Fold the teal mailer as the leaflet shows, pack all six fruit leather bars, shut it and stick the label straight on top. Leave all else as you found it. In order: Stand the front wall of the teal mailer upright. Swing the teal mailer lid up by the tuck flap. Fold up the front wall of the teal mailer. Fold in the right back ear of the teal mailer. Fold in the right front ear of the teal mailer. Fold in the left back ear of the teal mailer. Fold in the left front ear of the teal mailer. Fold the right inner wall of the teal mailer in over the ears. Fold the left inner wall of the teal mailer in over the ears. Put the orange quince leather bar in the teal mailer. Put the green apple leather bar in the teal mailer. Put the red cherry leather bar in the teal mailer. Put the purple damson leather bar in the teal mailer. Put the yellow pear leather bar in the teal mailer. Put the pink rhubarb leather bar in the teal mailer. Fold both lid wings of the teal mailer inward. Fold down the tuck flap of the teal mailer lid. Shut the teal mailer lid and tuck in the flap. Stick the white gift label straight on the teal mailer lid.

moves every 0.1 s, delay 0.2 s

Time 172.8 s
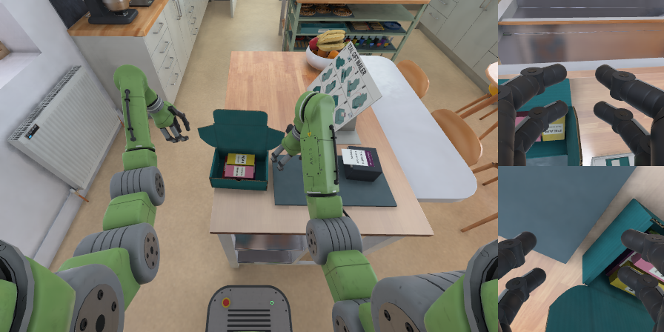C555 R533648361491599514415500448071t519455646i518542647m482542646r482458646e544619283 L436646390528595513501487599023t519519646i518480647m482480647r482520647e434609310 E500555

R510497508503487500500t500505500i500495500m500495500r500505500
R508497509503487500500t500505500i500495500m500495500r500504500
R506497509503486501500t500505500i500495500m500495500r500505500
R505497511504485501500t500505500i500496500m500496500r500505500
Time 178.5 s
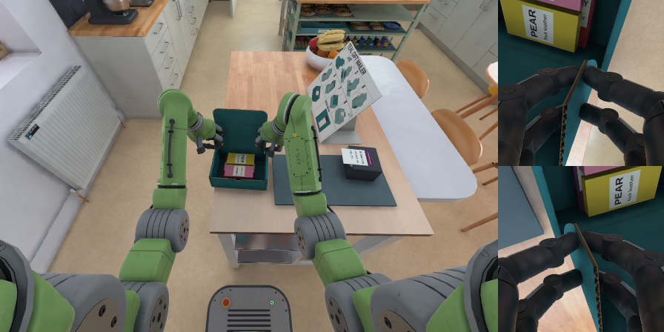C555 R513646376480591536408470523000t519493643i518506644m482508645r482495643e539626287 L468646380526591533405530491000t519507643i518494643m482492644r482505643e450621289 E500555

R509504493507475497500t500517491i500471480m500467477 L490503494508525502500t500483490i500528480m500533476
R509504493507472496500 L490504494508528503500
R509505494508472494500 L490504495508528505500
R509505495508472494500 L490504496509527505500
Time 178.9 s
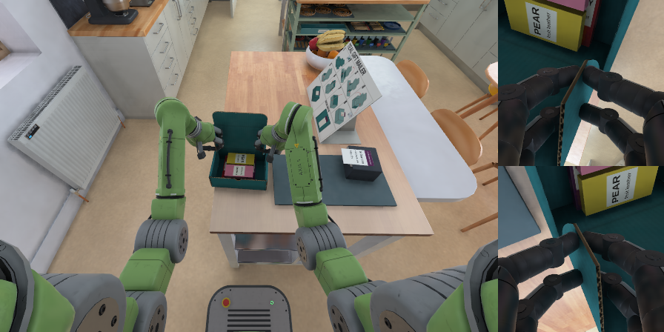C555 R514646375476588542406468513000t519493643i518506644m482508645r482495643e541630283 L467647379531587538405532502000t519507643i518494644m482492645r482505643e448624285 E500555

R509504496508472493500 L491503497509527506500
R509504497508473492500 L492503497508526507500t500484491i500529480
R508504498508473491500 L492503498508526507500
R508504498507475492500 L492503498508525507500
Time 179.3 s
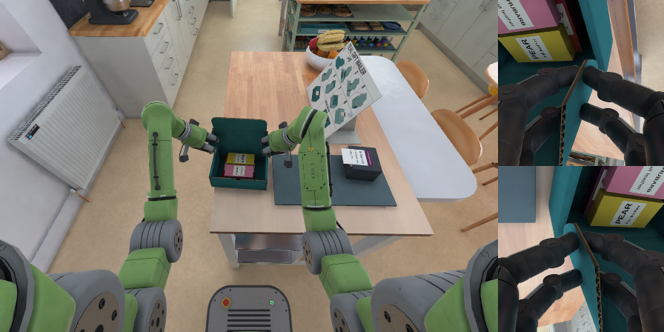C555 R517648373468586540406476476000t519493643i518506644m482508645r482494643e544631280 L464648377538586535411524538000t519507643i518494644m482492644r482505643e445626285 E500555

R506504498505484495500t500516492i500470479m500468477r500527483 L495503498505516504500
R503503498502493498500
hold
L499501498500500500500
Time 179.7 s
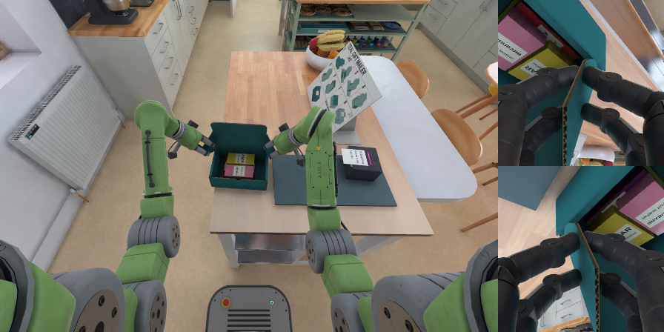C555 R520649372464586537419491442000t519494643i518506644m482507644r482494643e546630280 L461649377541586531430508571000t519507643i518494644m482493644r482506643e443626287 E500555

Rt500514492i500470480m500469478r500526484 Lt500485493
Rt500507497i500484492m500484491r500513494
R502502499499500500500t500500499i500499500m500499500r500500501
R502502499499500499500t500499500i500501500m500501500r500499500
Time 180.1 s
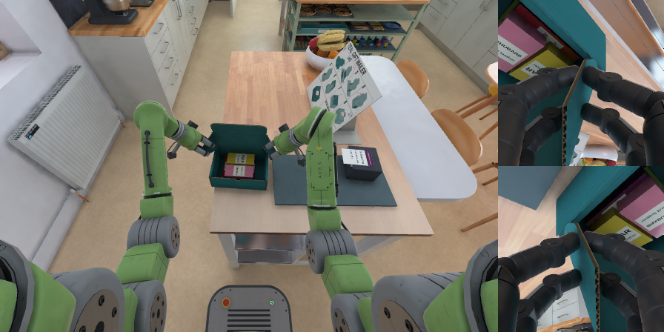C555 R520649372464586537420492441000t519493643i518506644m482507644r482494643e546630280 L461649376542586531430508571000t519507643i518494644m482493644r482506643e443626287 E500555

R503501499499500499500t500501500i500499500m500499500r500501500
R505501495499499499500t500500501i500499499m500499499r500500499
R508500489499498499500t500500499
R515499479500497498500t500493500i500506499m500505499r500493500
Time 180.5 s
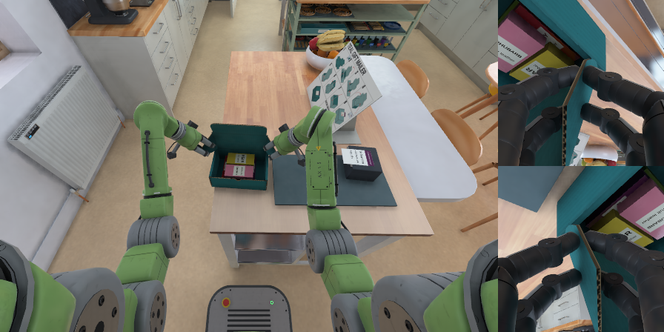C555 R521649371465587536419492441001t518492643i518509645m482510645r482493644e546630280 L460649376541586531430508571000t519507643i518494644m482493644r482506643e443626287 E500555

R523497469501496497500t500491501i500507500m500506500r500491502
R521488474501491494500t500491502i500509501m500508500r500490502
R515476490501485488500t500497502i500505502m500506501r500495502
R508466507502481483500t500499502m500503501r500497502
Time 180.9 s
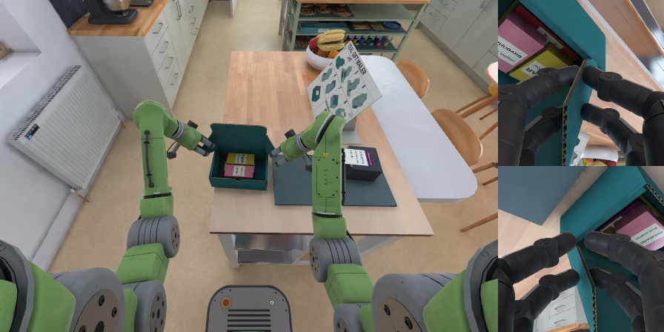C555 R527649363466587535421494438010t518487644i518512644m482514645r482489644e548631274 L460649376541586531431508572000t519507643i518494644m482493644r482506643e443626286 E500555

R503459517503478480500t500497501i500503501m500502501r500497501
R501455521503476479500t500499500i500500501m500500501r500499500
R501454521503476479500t500506498i500490497m500491497r500509497 Li500530479m500533476r500473484
R500455520503477480500t500502500i500498500m500498500r500501500
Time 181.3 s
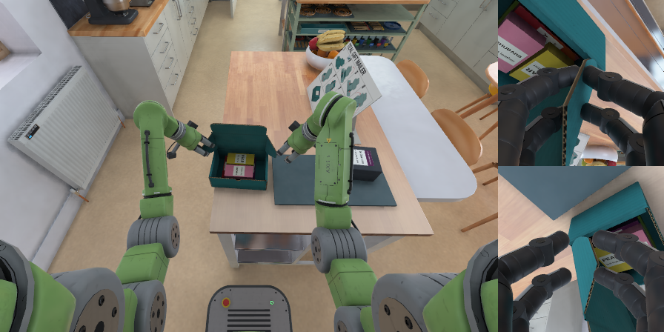C555 R532636364478593530441512420019t518483646i518518646m482519646r482483646e547621281 L460649376541586531431508572000t519507643i518494644m482493644r482506643e443626287 E500555

R497458519503478481500t500501500i500496499m500496499r500502500
R487466516504482484500t500507498i500489496m500488496r500510497
R473477512504487489500t500500501i500500501m500500501r500500501
R457487509503492493500t500502502i500501502m500500502r500500502
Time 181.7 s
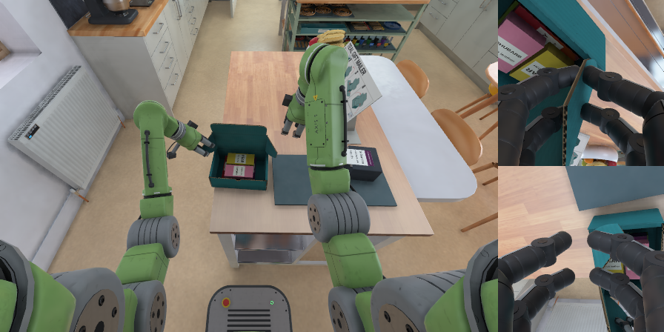C555 R532620372493596529472526407012t518485645i518513645m482515645r482486645e542601292 L460649376541586531431508572000t519507643i518494644m482493644r482506643e443626287 E500555

R445495506503497497500t500502499i500496499m500496499r500504499
R439499504503500499500t500501500i500501501m500500501r500500501
R437501503503500500500t500505498i500493498m500493498r500507498
R439501503503500501500t500509497i500488495m500488495r500512495
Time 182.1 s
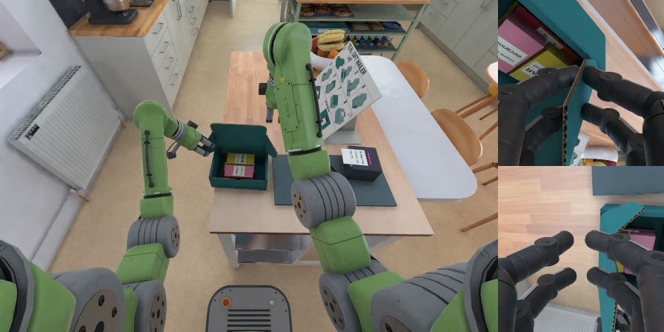C555 R516611378503595532493533406007t518488646i518511646m482512646r482488646e532595296 L460649376541586531431508572000t519507643i518494644m482493644r482506643e443626286 E500555

R443501503504500501500t500499501i500500501m500500501r500500501
R457504498t500505498i500491496m500490496r500509496
R476509490503500501500t500497502i500506502m500504502r500495502
R491512480504500501500r500496502 Lt500486492i500530478m500533474r500474484
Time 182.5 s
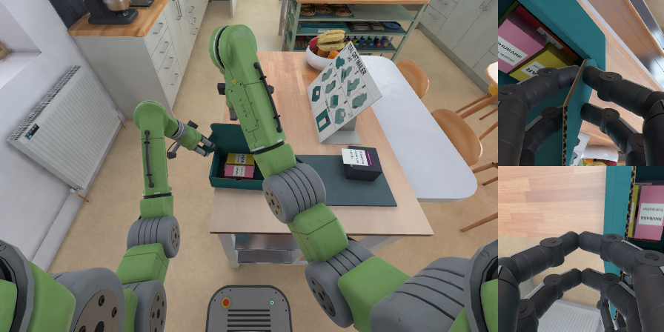C555 R490611380504593536493536407000t518492645i518505644m482506644r482494644e519593299 L460649376541586531431508572000t519507643i518494644m482493644r482506643e444626286 E500555

R498511473505500501500
R499512470505500500500i500504502m500504502 L501501499
R499516471504500500500i500504502m500504502
R499520475503500500500i500505502m500505502e507520476
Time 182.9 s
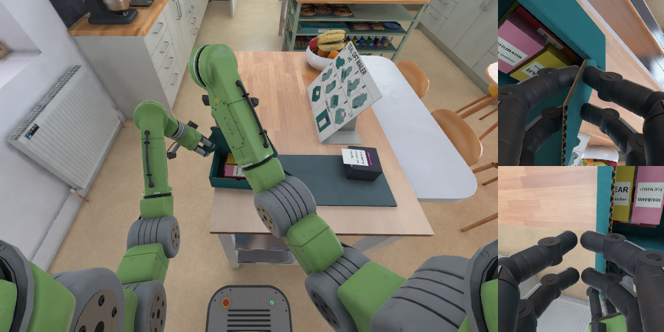C555 R483615375503591540493540409002t518490646i518508645m482507645r482490646e517600293 L461649376541586531431508572000t519507643i518494643m482493644r482506643e444626286 E500555

R499524479502500500500i500506502m500506502
R500528484i500506503m500506502
R500531490i500507503m500507502
R500532498m500506502
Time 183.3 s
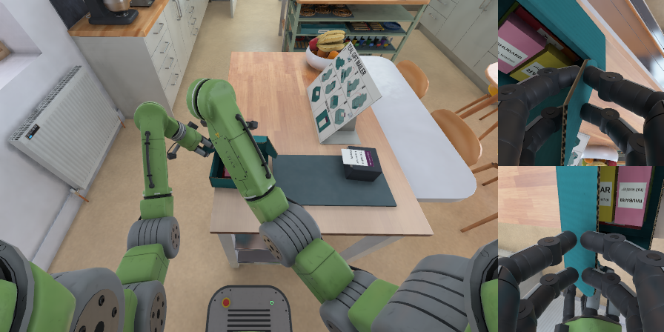C555 R482623363503588547493547412003t518489646i518508645m482508646r482490647e519610283 L460650376541586531431508572000t519507643i518494643m482493644r482506643e444626287 E500555

R501532505500501500500i500506502
R502529510 Lt500486493r500475485
R502529513m500506503
R502511507i500503501m500504502
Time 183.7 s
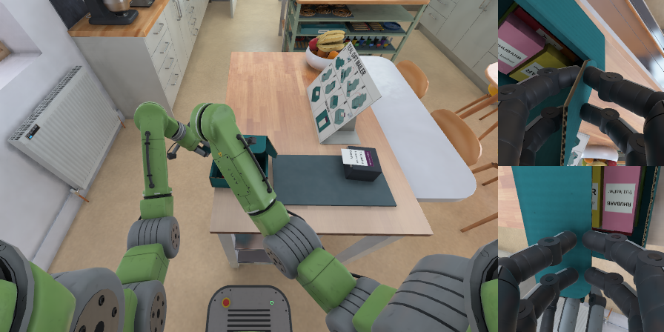C555 R482633362503588547493547412004t518489646i518509646m482510646r482490647e521617280 L460650377541586531431507572000t518507643i518494643m482493644r482506643e443626287 E500555

R501487494i500498499m500498499
R501468490499500500500i500496499m500496499
R501456494497500500500t500499500i500497499m500497499r500499500
R508456503493500500500i500499499r500498500
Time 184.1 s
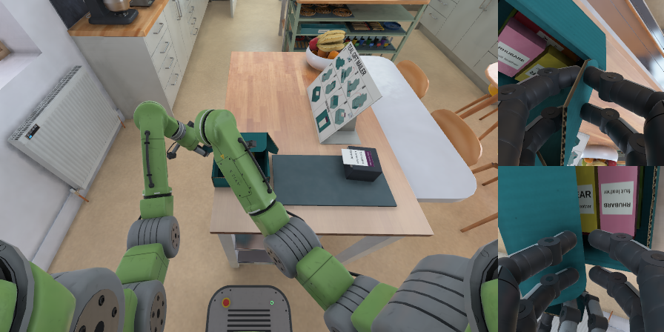C555 R482639365503588547493547412009t518489647i518514648m482515648r482490646e521618280 L460649376541586531431508572000t518508643i518495643m482493644r482506643e444626287 E500555

R519462510490500501500r500499500 L501501499t500487494i500528480m500532475r500475485
R534475509490500501500t500497500i500503500m500503500r500496500 L501501499499499501500t500493498i500515492m500517490r500487494
R548489502491500500500t500499500i500501500m500500499r500499500 Lt500501500i500501500m500501500r500500501
R556499497493500500500t500495500i500506500m500506500r500494500 L500501498499499501500i500499500m500499500r500501500
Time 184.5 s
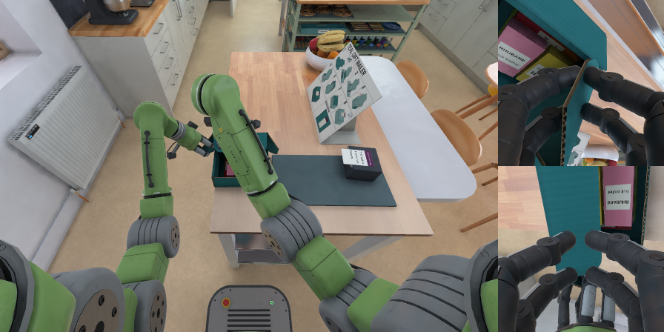C555 R486621365503592539493539408007t518488647i518511647m482512647r482488647e520605286 L461649376542586531431508572000t518508643i518495643m482493644r482506643e444626287 E500555

R558501495494500500500t500498500i500502500m500502500r500499500e529492494 L500501498499499500500t500499500i500501500m500501500r500499500e500501501
R557501495494500500500t500495500i500506500m500506500r500495500 L500501498t500500499i500501499m500501499r500500499e500503504
R556503496493499500500t500498500i500502500m500502500r500498500e515496498 L498500498499500501500t500500499e499501503
R550511504494494502500t500495500i500506500m500506500r500494500e523499503 L491499492498501502500t500507500i500494499m500494499r500508500e500500502
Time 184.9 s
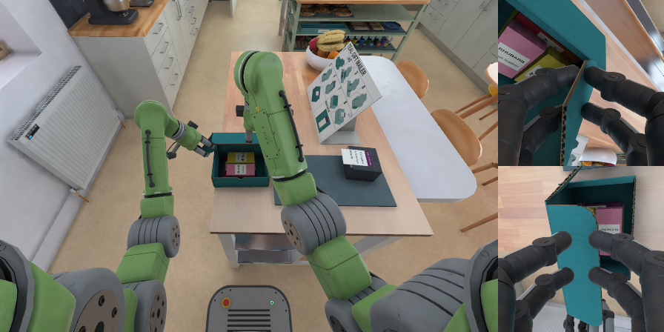C555 R507619364502596529493529405015t518485647i518515647m482515647r482485647e531601286 L460650376540587530430508571001t518509643i518492644m482491645r482508644e443626287 E500555

R542521516497487504500t500497500i500503500m500503500r500497500 L480496484497503504500t500509502i500492501m500492501r500508502
R535532526499480506500t500495500i500505500m500506500r500494500 L475495480498506506500t500511503i500488502m500489501r500512502
R530538534500474508500i500503500m500503500r500497500 L475494483499510507500t500505502i500493502m500494501r500507502
R525537534501474509500t500495500i500505500m500505500r500495500 L481493495501517508500t500505502i500492502m500493502r500508502
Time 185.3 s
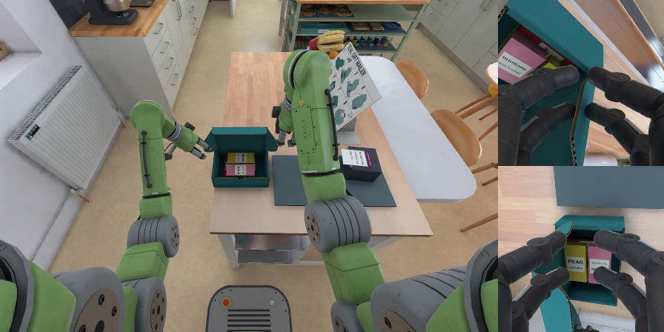C555 R528624366496598521502521402024t518480647i518520647m482520647r482480647e541601286 L456650373538589527431508572010t518514644i518488644m482487644r482513644e442627286 E500555

R520531528502479508500t500494500i500506500m500506500r500494500 L488494508504525508500t500502501i500496501m500496501r500503501
R513520518502487505500m500505500 L493493516506530508500t500504501i500494501m500495501r500504501
R505508507 L495492518507531508500t500501500i500498500m500499500r500501500
L495492518508531508500t500504500i500496500m500496500r500504500
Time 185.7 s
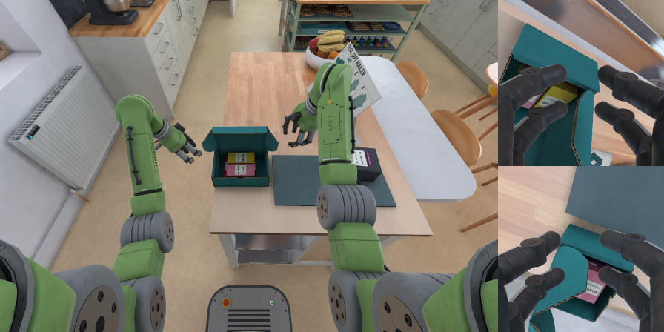C555 R539639379477596515533522408034t518475647i518525647m482525647r482475647e550605297 L447647371534592521450499587026t518521646i518479646m482479646r482522646e440623289 E500555

L495492517508531507500t500501500i500499500m500499500r500501500
L495491517508531507500t500503500i500497500m500496500r500503500
R500500499 L496492519508531508500t500501500i500499500m500499500r500501500
L496493519508531508500t500503500i500497500m500497500r500503500
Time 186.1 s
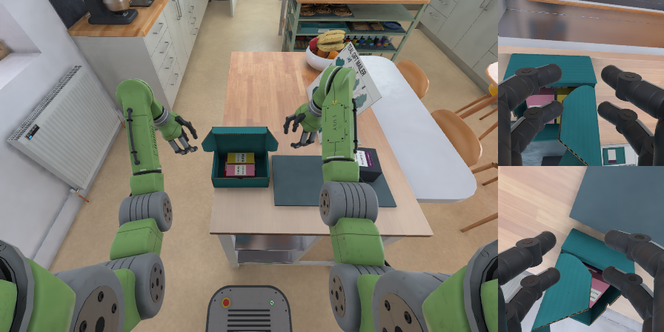C555 R540641381475596515536524410040t518472647i518528647m482528647r482472647e551605297 L445645377532593516489487599032t518524646i518476646m482476647r482524647e438618299 E500555

L497493518508530507500
L497494512506522505500
L499496504504510503500
L500498499
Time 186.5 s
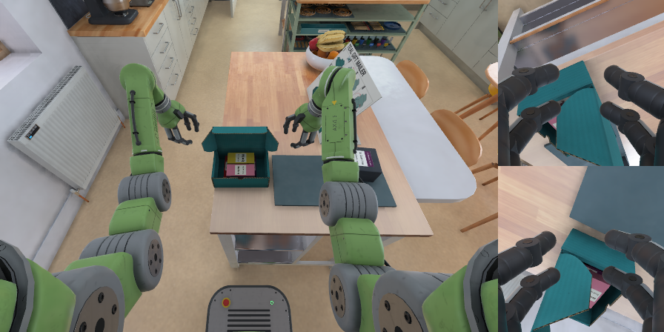C555 R540641381475596516536524410040t518472647i518528647m482528647r482472647e551606298 L443642387528595511542477588038t518527646i518473646m482473647r482527647e437612309 E500555

L500498497501500500500
L500498498
hold
R492501504500497500500 L508500497500498500500
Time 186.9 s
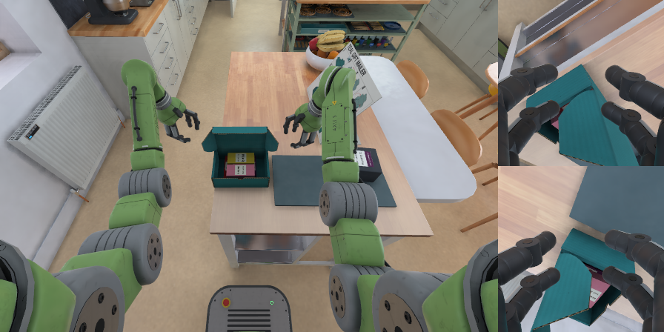C555 R540641381475596516536524410040t518472647i518528647m482528647r482472647e551606298 L443641389527596512550476583039t518528646i518473646m482473647r482527647e438611310 E500555

R480502511500494500500t500501500i500499500m500499500r500501500 L518502493500495500500m500501500r500499500
R473502513500494500500t500502499i500496499m500496499r500504499 L524503492500494500500t500498499i500503499m500503499r500497499
R473501509501496500500t500508498i500489497m500489497r500511497 L524501494500495500500t500493498i500510497m500511497r500489497
R476499504501498500500t500502500i500499500m500499500r500501500 L523500496500497500500t500496500i500504500m500503500r500497500
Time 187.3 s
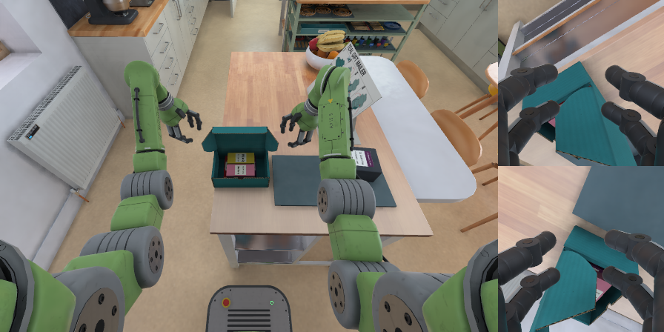C555 R537642383475596515539524411040t518472647i518528647m482528647r482472647e549604300 L445642388527596513549475584039t518528646i518473646m482473647r482527647e439612309 E500555

R478498501t500509498i500488497m500488497r500512497 L522499498t500493498i500511497m500511497r500489497e510505503
R480499500t500500501i500501501m500501501r500500501 L520498499t500501502i500498502m500499502r500501502
R483499499t500503499i500495499m500495499r500505499 L517498500t500499500i500501500m500502500r500498500
R487498498t500509498i500487496m500487496r500513496 L513498499t500492498i500510497m500511497r500490497
